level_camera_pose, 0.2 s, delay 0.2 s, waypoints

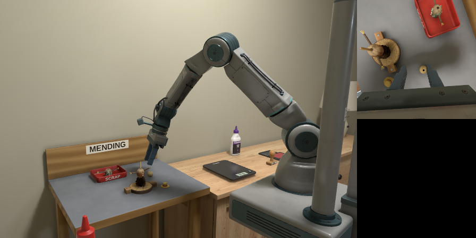R -118 379 1104, -32 94 -9, -32 -2 95, 43. Base. Camera 462, 0 18 98, 100 -1 0
R470595526468594491468498595043 B500500500

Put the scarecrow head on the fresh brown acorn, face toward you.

R471604531459591506509498600043
